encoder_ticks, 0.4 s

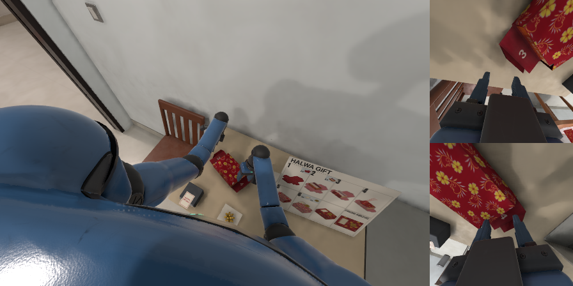R joints -27 14 83 12 -105 -1, 427 10 61, -21 11 -97, 48 -86 -20, 50. L joints 1 28 61 -7 -101 -85, 548 249 49, -22 11 -97, -97 -12 20, 50. Torso joints 733. Base. Camera 94 29 866, 49 23 -84, 42 -91 0
1741,2206,2997,2181,851,2042,50,2058,2361,2738,1970,903,1077,50,733,0,0,2048

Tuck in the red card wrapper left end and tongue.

1753,2237,2931,2205,865,1884,50,2035,2392,2660,1964,916,953,50,733,0,0,2048
